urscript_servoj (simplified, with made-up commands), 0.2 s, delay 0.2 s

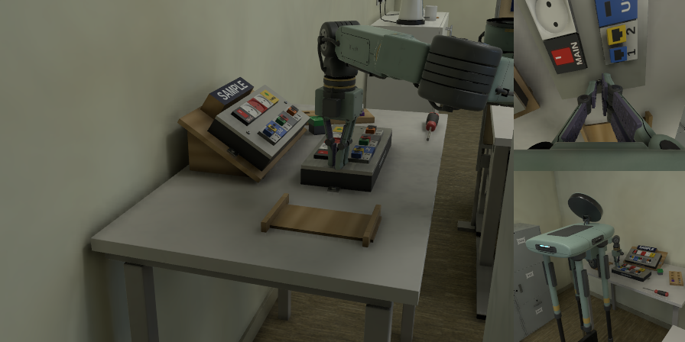R joints -71 100 81 135 76 89 44, 557 9 61, 0 0 -100, -94 33 0, 7. Torso joints 618. Base. Camera 495 1167 464, 18 -92 -35, -98 -19 -1
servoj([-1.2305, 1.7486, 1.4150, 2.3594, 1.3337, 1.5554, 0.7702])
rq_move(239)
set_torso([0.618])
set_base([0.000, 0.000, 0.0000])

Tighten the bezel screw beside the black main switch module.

servoj([-1.1942, 1.6625, 1.3838, 2.3485, 1.3748, 1.6416, 1.7115])
rq_move(255)
